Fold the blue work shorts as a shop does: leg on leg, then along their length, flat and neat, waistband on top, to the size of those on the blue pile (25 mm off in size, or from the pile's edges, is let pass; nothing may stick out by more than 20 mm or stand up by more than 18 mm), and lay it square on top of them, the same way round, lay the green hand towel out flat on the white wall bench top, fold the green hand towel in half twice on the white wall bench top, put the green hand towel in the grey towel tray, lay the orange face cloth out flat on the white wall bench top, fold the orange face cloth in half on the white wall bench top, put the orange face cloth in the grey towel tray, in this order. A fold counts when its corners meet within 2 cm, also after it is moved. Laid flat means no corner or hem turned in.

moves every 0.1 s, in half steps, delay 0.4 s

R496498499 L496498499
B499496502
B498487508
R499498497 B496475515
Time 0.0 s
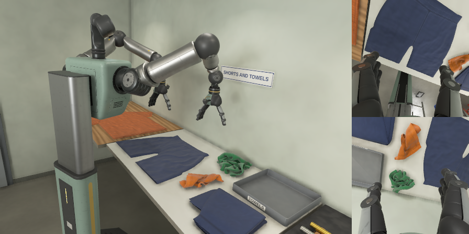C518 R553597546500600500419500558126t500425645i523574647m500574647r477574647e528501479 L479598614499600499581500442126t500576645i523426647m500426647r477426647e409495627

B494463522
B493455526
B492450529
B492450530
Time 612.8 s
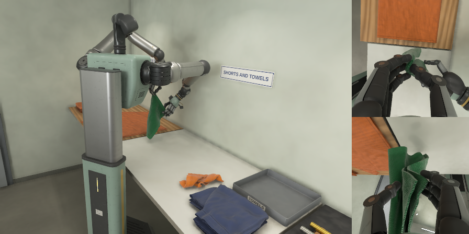C518 R484624674432573492533521408043t500470645i523530647m500531646r477531646e543533609 L464587670481594528582500557003t500507643i523494644m500487647r477496644e413481645

Rt500501500i500499500
R496498499t500505500i500498500m500498500r500498500
R494496498t500502500i500498500m500498500r500498500
Rt500504500i500495500m500496500r500496500
R494496498i500495500m500496500r500496500
Rt500504500i500495500m500496500r500496500
R496496499t500504500i500495500m500496500r500496500
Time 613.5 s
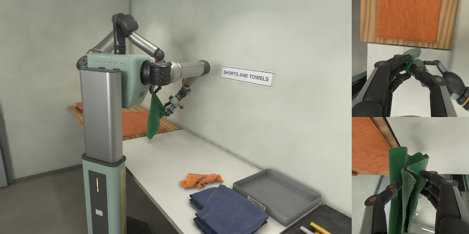C518 R484625674432573492533521408037t500473645i523527647m500528646r477528646e543533609 L464587670481594528583500557003t500507643i523494644m500487647r477496644e413481645

R496496499t500504500i500495500m500496500r500496500
Rt500504500i500495500m500496500r500496500
Rm500496500r500496500
Rm500496500r500496500
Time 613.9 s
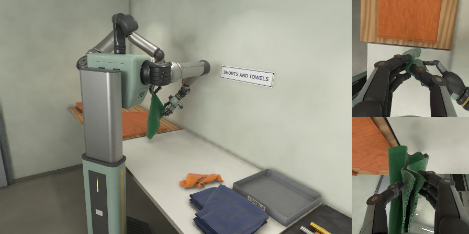C518 R484624674432573492533521408029t500477645i523522646m500524646r477524646e543532609 L464587670481594528583500557003t500507643i523494644m500487647r477496644e413481645

R496498499t500503500i500498500m500499500r500499500
Rt500508497i500495499m500497499r500497499
Rt500513495i500493498m500494498r500494498
Rt500512495i500493498m500494498
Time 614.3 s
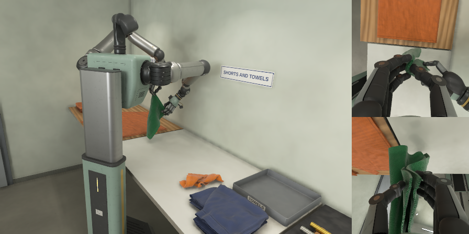C518 R483624674432573492533521408020t500481645i523516647m500519646r477519646e543532609 L464587670481594528583500557003t500507643i523494644m500487647r477496644e413481645

Rt500509497m500495499r500495499
Ri500496499m500496499r500496499
hold
Rt500506498i500497499m500495499
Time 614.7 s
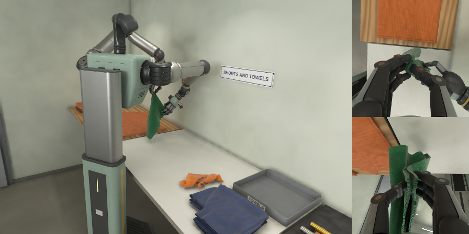C518 R483624674432573492533521408007t500489642i523511645m500514645r477514645e543532609 L464587670481594528583500557003t500507643i523494644m500487647r477496644e413481645

Rr500498500
Rm500494499r500498500
Rt500506498i500497500r500497500
hold
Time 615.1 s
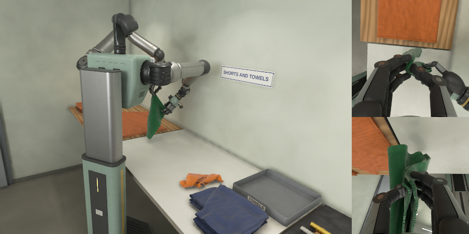C518 R483624674432573492533521408004t500492641i523508645m500514645r477511644e543532609 L464587670481594528583500557003t500507643i523494644m500487647r477496644e413481645

Rt500507497i500497499m500493498
Ri500496499r500497499
Rt500508497m500492498
hold
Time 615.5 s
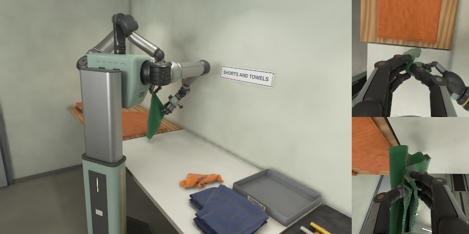C518 R483624674432573492533521408004t500492642i523507645m500514646r477510645e543532609 L464587670481594528583500557003t500507643i523494644m500487647r477496644e413481645

hold
Rr500497499
Ri500497499m500491497
Rt500508496
hold
